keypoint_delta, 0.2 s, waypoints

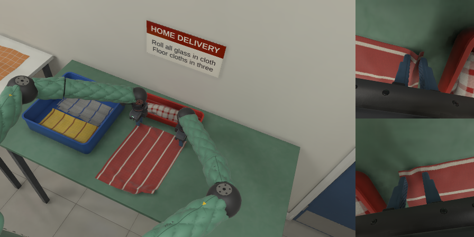R 126 1262 863, 1 100 0, -43 0 -90, 28. L -109 1262 979, 0 100 1, 44 -1 90, 17. Camera 2140, 6 78 63, 100 -8 0

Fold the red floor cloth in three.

R502500503502500505497500494 L502500503507500515492500484
